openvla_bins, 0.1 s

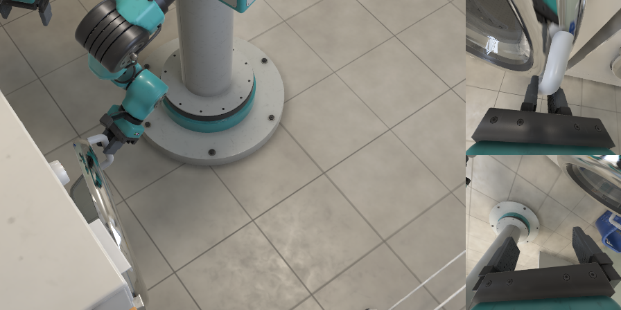R -506 -348 1563, -2 49 87, -98 -19 9, 94. L -327 -23 1661, -61 73 31, -63 -68 38, 19. Camera 1898, 2 -49 -87

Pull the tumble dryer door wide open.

128 128 128 128 128 128 255 137 126 129 128 129 131 3
